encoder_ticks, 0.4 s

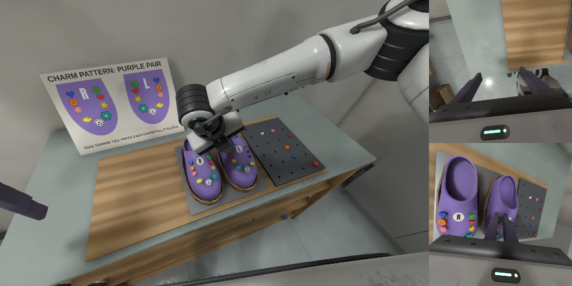R joints 106 11 -112 105 -97 90 76, 456 -95 939, 31 -35 -88, 21 -88 43, 14. L joints 107 94 -85 135 -75 106 -124, 271 368 1022, 0 0 -100, 22 -98 0, 110. Torso joints 369. Base. Head -7 49. Camera 147 -10 1335, 65 -8 -76, -12 -99 0
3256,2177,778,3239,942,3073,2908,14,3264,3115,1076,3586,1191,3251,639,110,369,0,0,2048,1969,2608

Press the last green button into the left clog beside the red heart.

3247,2181,769,3234,930,3064,2904,4,3263,3114,1075,3586,1190,3250,640,110,369,0,0,2048,1968,2608
